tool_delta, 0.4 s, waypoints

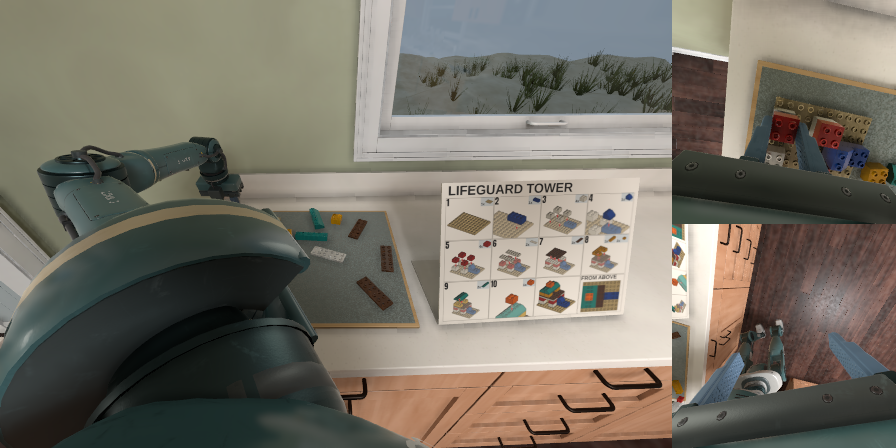R 445 32 -123, 0 100 0, 54 0 -84, 110. L -329 431 644, 0 98 18, 100 0 -2, 31. Base. Head 57 37. Camera 497, 0 60 80, 100 0 0

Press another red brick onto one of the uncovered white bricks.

L499498509500500500470 B500500500
